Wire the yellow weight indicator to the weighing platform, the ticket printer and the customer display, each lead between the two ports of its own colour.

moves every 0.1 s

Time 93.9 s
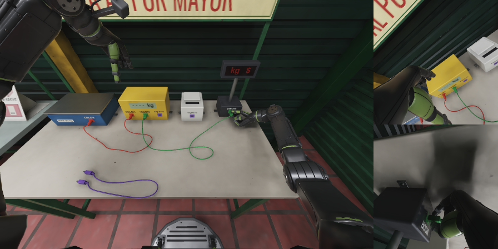C546 R570623396428501569494599492003t510536624i516562626m507545562r490543556l478541551e591599288 L443546360501600500501500400096t515512623i521394624m504394625r487393622l472396602e394538292

R500499498t503488500i499509499m500500504
R503499498t503492500i499504499m499499506r500498506l501498505
R506497496i499500500m499500506r500499504l501499503
R510494490t502500500m499500506l501497504
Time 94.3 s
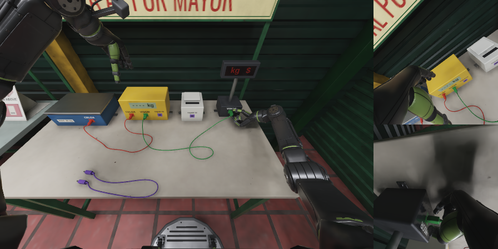C546 R571623395428501569494599492016t514526624i515569625m506545568r490541561l478540555e592599288 L443546360501600500501500400096t515512623i521394624m504394625r487393622l472396602e395538292

R513490483r500500502l501498503
R515483478m500500502l501499503
R514477476501500499500i500499500m500500502r500500502
R507474474502498495500r500500502
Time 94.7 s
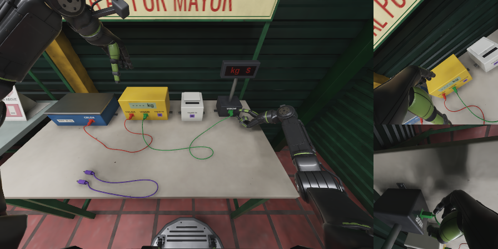C546 R577616387428502569495600492016t515526624i515568625m506545572r490541563l479538558e599601280 L443546360501600500501500400096t515512623i521394624m504394625r487393622l472396602e394538292

R497474473503495491500i500499500r500500502l500501501
R486480474504491485500m500499501r500500502e517496485
R477487475505488479500
R471492476506486476500m500499501
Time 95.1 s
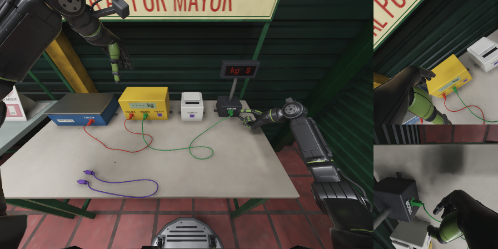C546 R572609376423514562517599498015t515526624i515568625m506544573r490541566l479539559e606600273 L443546360501600500501500400096t515512623i521394624m504394625r487393622l472396602e394538292

R468493476507485474500
R467494476507485474500
R467494476507485474500
R467494476507485473500
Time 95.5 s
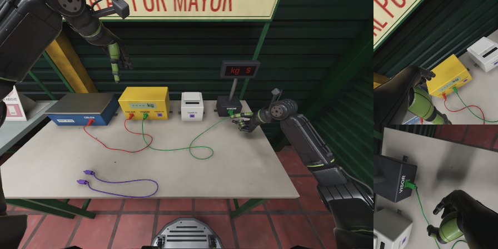C546 R558608365421540547552584516015t515526624i515568625m506543574r490541566l479539559e609598273 L443546360501600500501500400096t515512623i521394624m504394625r487393622l472396602e395538292

R467493476507486473500
R466494476507486474500
R466494476507486475500
R464495475507485476500
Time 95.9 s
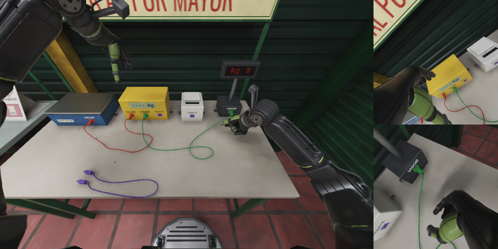C546 R546607356432562539573559534015t515526624i515568625m506543574r490541566l479539559e606596279 L443546360501600500501500400096t515512623i521394624m504394625r487393622l472396602e395538292

R462496473507484478500
R458499469508483483500e484500515
R455502466510482489500e485504509
R452505463510481495500e486510504
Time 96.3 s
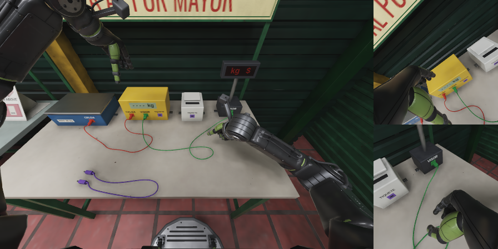C546 R527607341444576533574529560015t515526624i515568625m506543574r490541566l479539559e599596285 L443547360501600500501500400096t515512623i521394624m504394625r487393622l472396602e395538292

R450507461510479498500
R449507460510478499500
R448507460510478500500
R448507461510479500500e477514503
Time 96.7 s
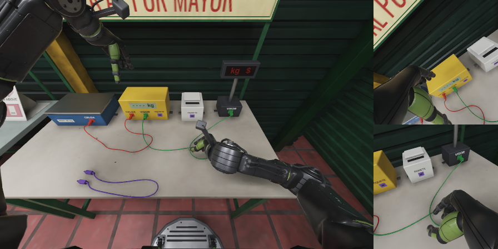C546 R507610327438574527556517581015t515526624i515568625m506543574r490541566l479539559e591603285 L443547360501600500501500400096t515512623i521394624m504394625r487393622l472396602e395538292

R450507462509479500500e476511505
R454505464509480500500e476510504
R459505468508483500500e477509503
R471503477506488500500
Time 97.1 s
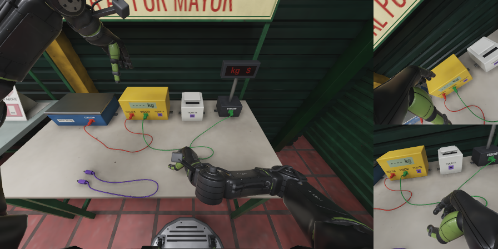C546 R484613309432571516526503596015t515526624i515568625m506543574r490541566l479539559e580607287 L443546360501600500501500400096t515512623i521394624m504394625r487393622l472396602e395538292

R483502486503492500500
R493501493501496500500
hold
hold
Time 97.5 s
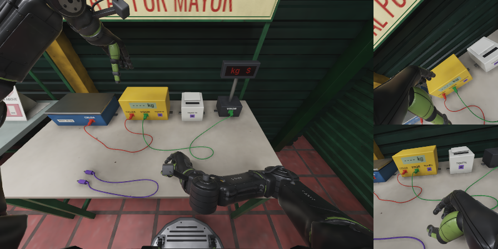C546 R479614305431571514519500598015t515526624i515568625m506543574r490541566l479539559e577608287 L443547360501600500501500400096t515512623i521394624m504394625r487393622l472396602e395538292

hold
hold
hold
R502499499
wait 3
B500502500
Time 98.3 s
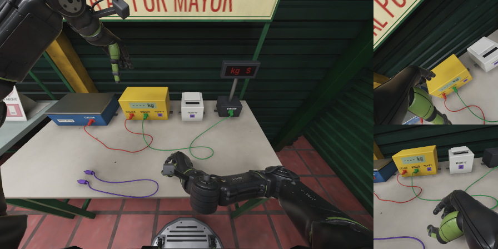C546 R480614305431571514519500598015t515526624i515568625m506543574r490541566l479539559e578608287 L443547360501600500501500400096t515512623i521394624m504394625r487393622l472396602e395538292

B499509500
B498519500
B497530500
R496499499 B497539500
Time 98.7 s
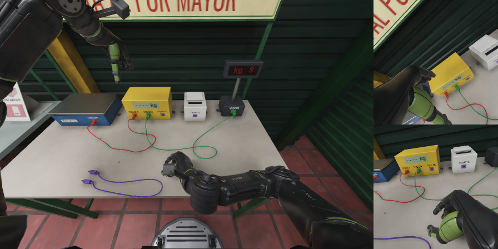C546 R479614305430571513519500598015t515526624i515568625m506543574r490541566l479539559e576608287 L443546360500600500501500400096t515512623i521394624m504394625r487393622l472396602e393538292

B496546500
B495552500
B495556500
B495559501
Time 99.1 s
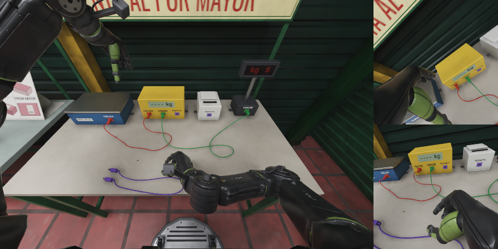C546 R479614305431571514519500598015t515526624i515568625m506543574r490541566l479539559e578608287 L443547360501600500501500400096t515512623i521394624m504394625r487393622l472396602e395538292

B495560501
B494560500
B495558500
B495554500
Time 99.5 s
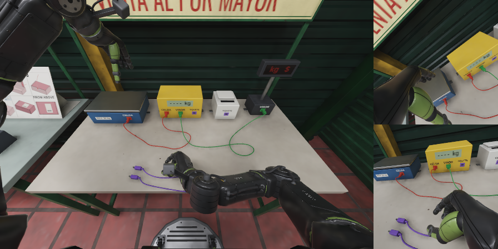C546 R480614305431571514519500598015t515526624i515568625m506543574r490541566l479539559e575608287 L443547360501600500501500400096t515512623i521394624m504394625r487393622l472396602e392538292

B496548500
B496541500
B497532500
B498523500
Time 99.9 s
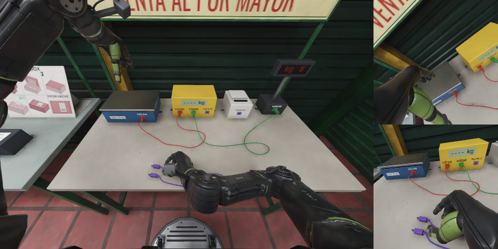C546 R480614305431571514519500598015t515526624i515568625m506543574r490541566l479539559e578608287 L444547360501600500501500400096t515512623i521394624m504394625r487393622l472396602e395538292

B499513500
hold
hold
hold
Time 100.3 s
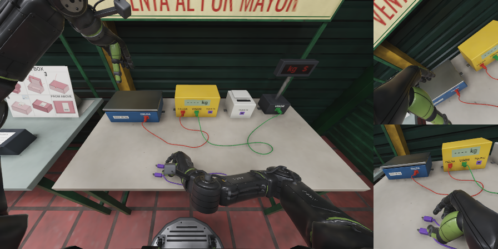C546 R480614306431571514519500598015t515526624i515568625m506543574r490541566l479539559e579608287 L444547360501600500501500400096t515512623i521394624m504394625r487393622l472396602e396538293

hold
hold
hold
hold
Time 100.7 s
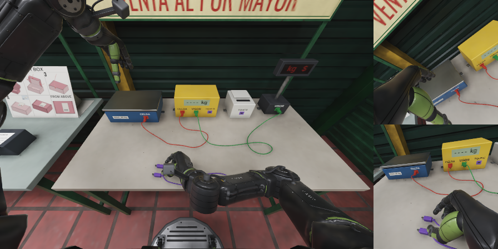C546 R480614305431571514519500598015t515526624i515568625m506543574r490541566l479539559e578608287 L443547360501600500501500400096t515512623i521394624m504394625r487393622l472396602e395538292

hold
R499504502
R495509506
R490516511
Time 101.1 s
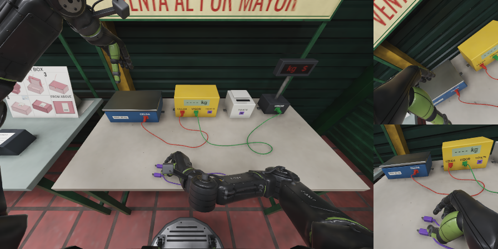C546 R478616307431571514519500598015t515526624i515568625m506543574r490541566l479539559e578609287 L443547360501600500501500400096t515512623i521394624m504394625r487393622l472396602e395538292

R487522515500501500500
R486526515e493504498
R487525514e493504499
R492521510e496504497
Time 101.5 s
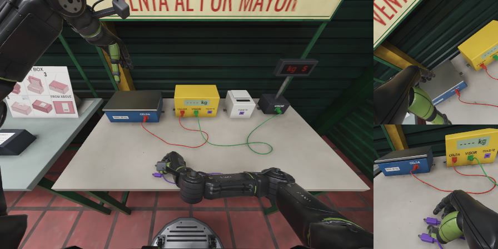C546 R473626313431571514520500598015t515526624i515568625m506543574r490541566l479539559e575611286 L443547360501600500501500400096t515512623i521394624m504394625r487393622l472396602e395538292

R497517504e499504496
R500512500e501503496
R501508499e501502497
Rt500500501
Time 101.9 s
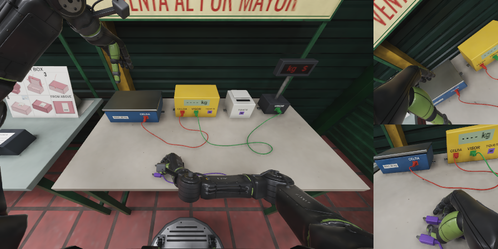C546 R471632315431571514520500598014t516527624i515568625m506543574r490541566l479539559e575612285 L443547360501600500501500400096t515512623i521394624m504394625r487393622l472396602e395538292

hold
Rt498499501
hold
Rt498506500i499495500
R500499498t499506500
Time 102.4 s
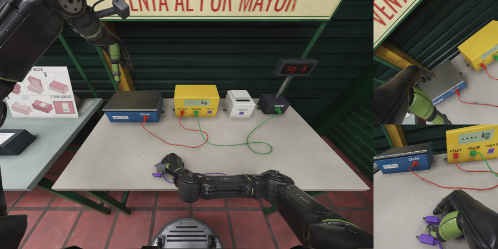C546 R471632315431571514520500598013t516527625i516567626m506543574r490541566l479539559e575612285 L443547360501600500501500400096t515512623i521394624m504394625r487393622l472396602e395538292

R501496499i500495500
R501496499t499506500i500493500
Rt500505500i501494500
Rt500506500i501494500
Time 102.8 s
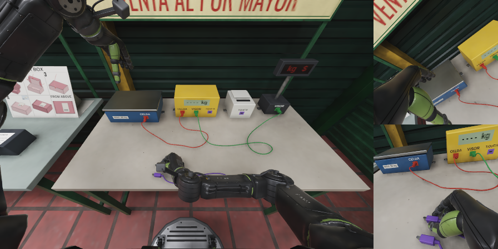C546 R471631315431571514520500598002t515535625i516560626m506543574r490541566l479539559e575612285 L443547360501600500501500400096t515512623i521394624m504394625r487393622l472396602e395538292

Rt500503499i500497499
Rt501507497i501493497m500500499r500500499
R500498499t501511496i502488496m500500497r500500497l500500497
R500495499t501514495i502487495
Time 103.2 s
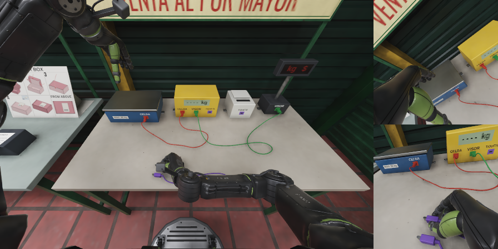C546 R471631315431571514520500598001t515535625i516559626m506544572r490541564l479539558e575612285 L443547360501600500501500400096t515512623i521394624m504394625r487393622l472396602e395538292

R501490500m500500497r500500497l501500497
R504484502499502502500i502488496m500500497r500500497l501501498
R509480506497504504500t501513496m500500497l501501498e505494505
R517481514493507508500m500500497r500500497l500500498
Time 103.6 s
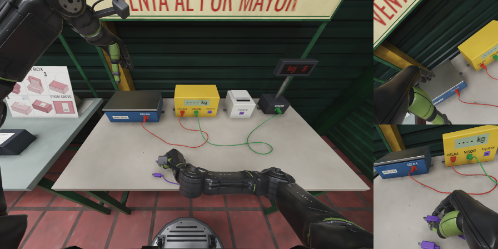C546 R473624317429569514524505597000t515536624i516559626m506544569r490541561l479540555e575611286 L443547360501600500501500400096t515512623i521394624m504394625r487393622l472396602e395538292

R524485521490511512500m500500497l500500498
R531491527486515516500m500500497r500500497l500500498
R536495532484517518500e528498487
R537497533484518519500m500500497r499501498l500501498e528496487
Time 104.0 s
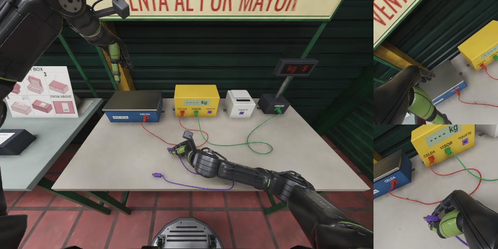C546 R486620330418553519540532586000t515536624i516559626m506544566r491541558l479540553e585609282 L443546360501600500501500400096t515512623i521394624m504394625r487393622l472396602e395538292

R536497532484518519500
R536498532484518518500
R536498532484518518500t502513496m500501498r500501499l500501499
R535497531484517518500e515495492
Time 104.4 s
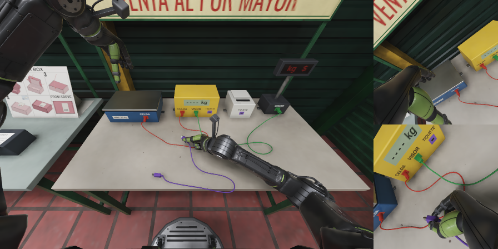C546 R501619344411535530546563562001t515536624i516559626m506545563r490542557l478542551e594609277 L443547360501600500501500400096t515512623i521394624m504394625r487393622l472396602e395538292

R535497531484517519500e513494495
R535497531484518518500
R534498531484518518500
R534496531484517518500
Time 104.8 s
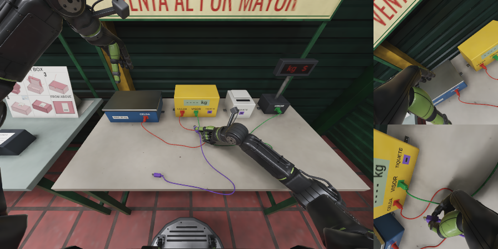C546 R516617359414520546537587533001t515536624i516559626m506545562r490542556l478542551e598607275 L443547360501600500501500400096t515512623i521394624m504394625r487393622l472396602e395538292

R534496531484517518500
R534496532484518519500
R532497532484518519500
R528500531486515516500e495495511
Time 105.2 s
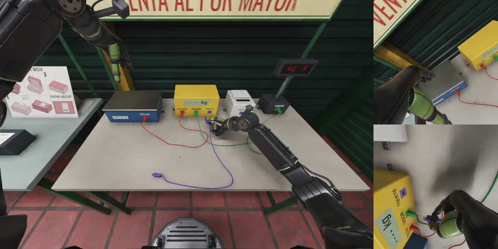C546 R530616374423510564515599503001t515536624i516559626m506545562r490542556l478542551e597606277 L443547360501600500501500400096t515512623i521394624m504394625r487393622l472396602e395538292

R523505529489512512500
R514509525493508507500
R507512521496505504500
R503510515
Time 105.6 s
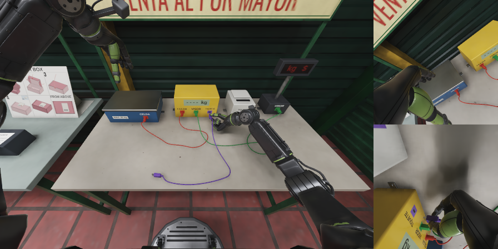C546 R536620385429509570505600492001t515536624i516559626m506545562r490542556l478542551e593605282 L443547360501600500501500400096t515512623i521394624m504394625r487393622l472396602e395538292

R501507508
R500503503
hold
hold
hold
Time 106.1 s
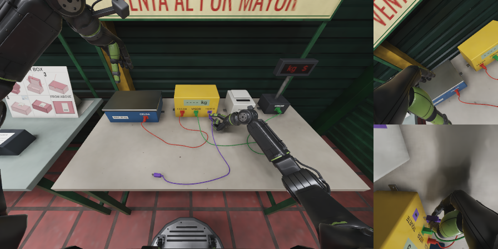C546 R536622386430509570505600492001t515536624i516559626m506545562r490542556l478542551e592605283 L443546360501600500501500400096t515512623i521394624m504394625r487393622l472396602e395538292

hold
hold
R500498499
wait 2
R500499499
hold
R500499500500500501500
R501501504500500503500
R502503508500500504500
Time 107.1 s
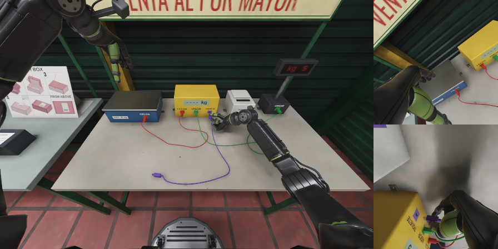C546 R536622387429508570503600492001t515536624i516559626m506545562r490542556l478542551e591605283 L443546360501600500501500400096t515512623i521394624m504394625r487393622l472396602e395538292

R502503510500500503500
R501501509500499502500
R501500505
hold
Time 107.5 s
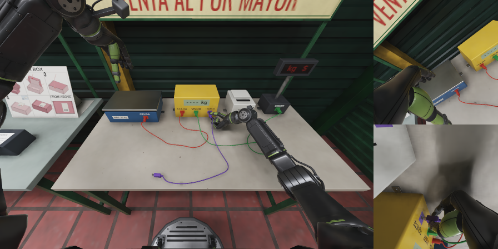C546 R537623391428506570500600492001t515536624i516559626m506545562r490542556l478542551e589604285 L443547360501600500501500400096t515512623i521394624m504394625r487393622l472396602e395538292

hold
R501498499499501501500
R502498500
R501498502
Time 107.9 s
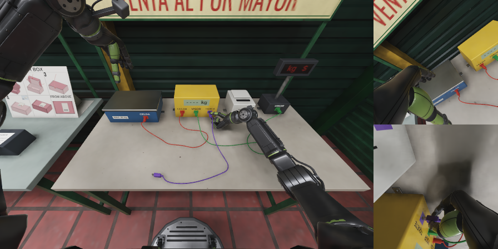C546 R537623391429506570499600491001t515536624i516559626m506545562r490542556l478542551e589604286 L443546360501600500501500400096t515512623i521394624m504394625r487393622l472396602e395538292

R500499502
R500499503
R500499503
hold
